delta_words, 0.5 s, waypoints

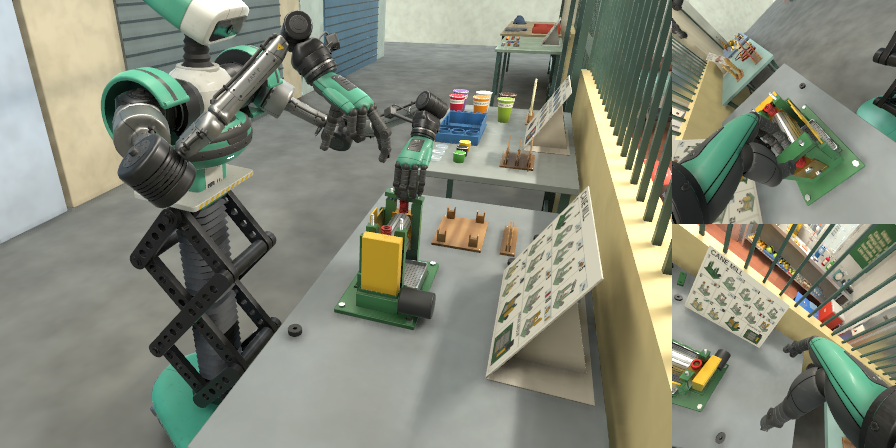R 31 283 877, 0 100 0, 89 0 -45, 96, tips 15 -12 123, 24 105 124, 6 106 125, -10 40 66, -21 39 59. L 167 484 1155, -2 100 0, 47 1 88, 18, tips 15 -30 124, 21 -64 126, 4 -63 126, -13 -59 120, -28 -59 109. Base. Camera 706, 0 44 90, 100 1 0

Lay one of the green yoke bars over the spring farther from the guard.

R right 0t500500501i500500500m500500500r500500500l500500499 L left 1 down 4 away 1 tipnear 3 ccw 1 tipright 4 close 15t500478493i499514495m500506497r500500500l500499500
